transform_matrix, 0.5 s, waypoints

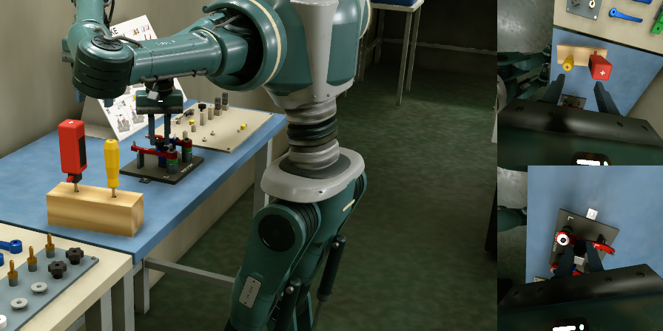R 367 45 86, 0 0 -100, 75 66 0, 24. L 312 330 274, 0 0 -100, 99 17 0, 56. Base. Camera -663 1384 734, 46 -80 -39, -86 -52 4
right matrix: -0.658 0.753 -0.004 0.367 0.753 0.658 0.001 0.045 0.004 -0.002 -1.000 0.086; gripper: 0.024
left matrix: -0.165 0.986 -0.001 0.312 0.986 0.165 0.004 0.330 0.005 -0.001 -1.000 0.274; gripper: 0.056
base: 0.000 0.000 0.000

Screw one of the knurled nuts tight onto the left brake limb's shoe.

right matrix: -0.414 0.910 -0.002 0.367 0.910 0.414 0.003 0.045 0.003 -0.001 -1.000 0.086; gripper: 0.020
left matrix: -0.166 0.986 -0.002 0.312 0.986 0.166 0.004 0.330 0.004 -0.001 -1.000 0.274
